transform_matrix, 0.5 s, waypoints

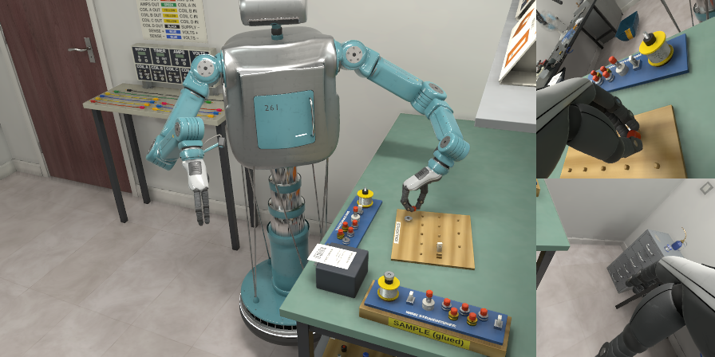R 491 -283 1021, 0 0 -100, 100 0 0, 96, tips 15 -12 123, 21 106 124, 4 106 125. L 395 358 874, 0 0 -100, -8 100 0, 8, tips 15 -35 125, 24 -58 125, 7 -58 125. Base. Camera 1696 -190 1778, -87 6 -49, 12 99 -7
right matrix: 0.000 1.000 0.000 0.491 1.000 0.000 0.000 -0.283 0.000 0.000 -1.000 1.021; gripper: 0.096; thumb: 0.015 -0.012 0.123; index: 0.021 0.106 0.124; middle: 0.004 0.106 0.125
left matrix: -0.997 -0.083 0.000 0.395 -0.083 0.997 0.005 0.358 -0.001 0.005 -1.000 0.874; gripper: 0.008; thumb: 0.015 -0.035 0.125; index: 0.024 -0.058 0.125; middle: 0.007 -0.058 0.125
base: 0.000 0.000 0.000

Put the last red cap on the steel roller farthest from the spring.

right matrix: 0.000 1.000 0.000 0.492 1.000 0.000 0.000 -0.283 0.000 0.000 -1.000 1.021
left matrix: -0.773 -0.635 -0.004 0.457 -0.635 0.773 -0.003 0.190 0.005 0.000 -1.000 0.897; gripper: 0.000; thumb: 0.016 -0.041 0.122; index: 0.023 -0.054 0.124; middle: 0.006 -0.056 0.125
